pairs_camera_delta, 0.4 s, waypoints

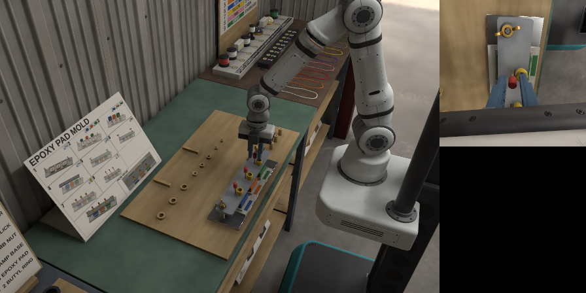R 121 28 1364, 1 78 62, 95 19 -26, 21. Base. Camera 986, 0 -78 -63

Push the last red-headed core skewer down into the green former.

position x=+0 y=-26 z=-22 rotation rx=-0.1 ry=-0.1 rz=+0.2 | base forward=-1 left=+0 turn_left=+0.0
